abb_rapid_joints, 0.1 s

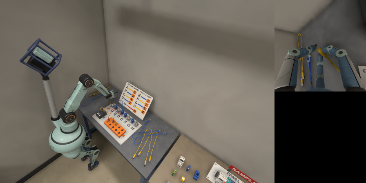R joints 4 26 116 106 34 40, 561 87 61, 58 48 -65, -51 -41 -76, 18, tips 0 -23 147, 13 6 146, -12 7 146. Torso joints 262. Base. Camera -207 -948 1191, 60 48 -64, 67 -74 7
MoveAbsJ [4.4,25.7,116.4,106.5,33.6,39.6], vmax, fine, tool0;
g_MoveTo 17.9;
Set_thumb [0.0,-22.9,146.7];
Set_index [12.5,5.9,146.2];
Set_middle [-12.4,6.6,145.9];
Set_torso [262.0];
Set_base [0.0,0.0,0.0];

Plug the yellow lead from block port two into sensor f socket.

MoveAbsJ [3.6,19.1,114.2,87.5,29.8,60.2], vmax, fine, tool0;
g_MoveTo 2.4;
Set_thumb [0.0,-23.1,146.8];
Set_index [2.8,5.6,142.6];
Set_middle [-2.2,5.4,141.6];
